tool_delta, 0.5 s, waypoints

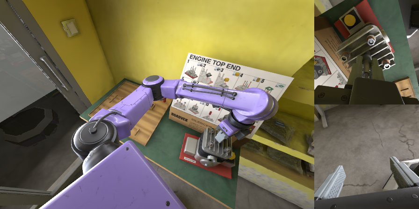R 82 1003 -390, -61 57 -55, -68 0 74, 94. L 265 451 203, 0 100 0, -90 0 -43, 19. Base. Head 48 50. Camera 1489, 0 77 64, 100 0 0

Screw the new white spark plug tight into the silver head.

R500500500 L500500501501500653481 B500500500
